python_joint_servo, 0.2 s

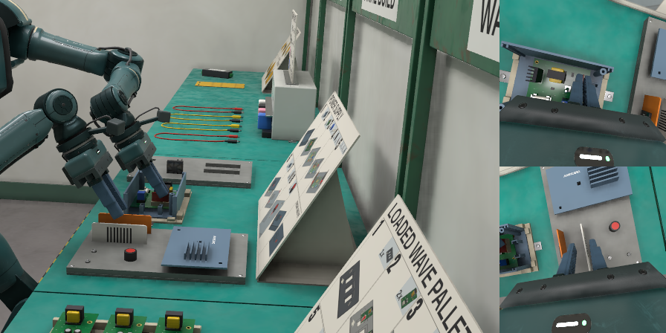R joints 20 47 -24 131 -145 95 43, 437 -251 80, 52 0 -85, 0 -100 0, 25. L joints 77 8 -95 96 -136 85 92, 490 -44 51, 53 0 -85, 0 -100 0, 4. Torso joints 334. Base. Camera 674 -1444 508, 0 96 -27, 100 2 5
right.servo_j([0.349, 0.813, -0.410, 2.289, -2.527, 1.662, 0.756])
right.gripper.move(0.025)
left.servo_j([1.348, 0.145, -1.656, 1.670, -2.368, 1.477, 1.600])
left.gripper.move(0.004)
torso.move(0.334)
base.move(0.000, 0.000, 0.000)

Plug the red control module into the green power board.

left.gripper.move(0.012)
